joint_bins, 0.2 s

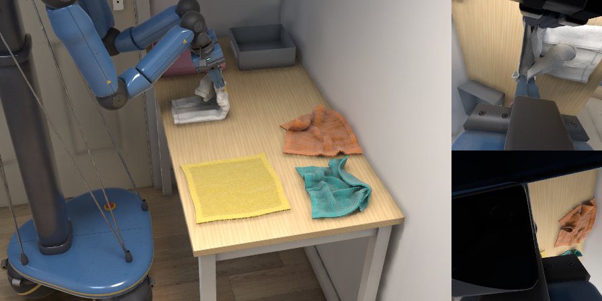R joints -25 10 114 -8 -106 -69, 506 -53 138, 34 0 -94, 94 1 34, 4. L joints -24 10 114 -8 -106 -69, 503 58 136, 33 0 -94, -94 0 -33, 5. Torso joints 667. Base. Camera 261 -1686 1093, 13 79 -60, 99 -16 0

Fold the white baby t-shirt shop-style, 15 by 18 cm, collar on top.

122 115 142 123 134 133 16 122 114 143 122 135 132 16 128 128 128 128
